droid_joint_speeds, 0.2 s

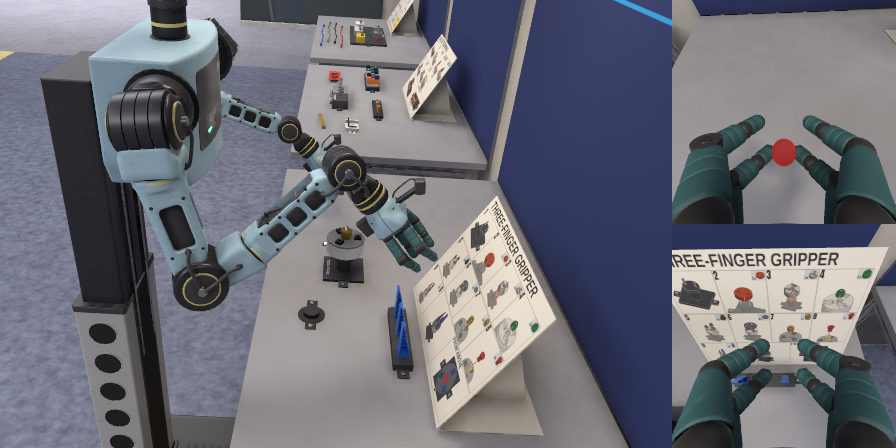R joints 8 2 -17 125 -8 -89 106, 519 -151 261, 69 0 -73, 0 -100 0, 28, tips 19 -22 131, 19 22 131, -19 22 131, -19 -22 131. L joints -47 43 21 109 58 -25 76, 392 453 94, 73 -5 -68, -8 -100 -1, 38, tips 18 27 131, 19 -28 131, -19 -17 130, -19 17 130. Torso joints 873. Base. Camera 341 -1059 837, 2 87 -50, 100 1 6

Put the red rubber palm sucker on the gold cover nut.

[0.00, 0.00, 0.00, -0.01, -0.01, 0.01, 0.00, 0.75, 0.000, 0.000, 0.000, 0.000, 0.000, 0.000, 0.000, 0.000, 0.000, 0.000, 0.000, 0.000, 0.01, 0.03, -0.18, 0.58, -0.33, -0.30, 0.07, 0.66, 0.000, 0.000, 0.000, 0.000, 0.000, 0.000, 0.000, 0.000, 0.000, 0.000, 0.000, 0.000, 0.003, 0.000, 0.000, 0.00]
